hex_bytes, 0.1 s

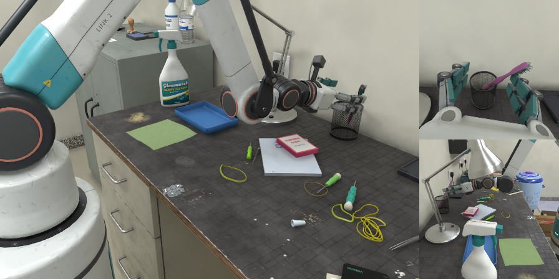R 368 352 950, 81 24 54, 51 17 -84, 90. Camera 494, -1 45 89, 100 1 0

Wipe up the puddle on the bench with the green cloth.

78A7AA71382C76C7603FA
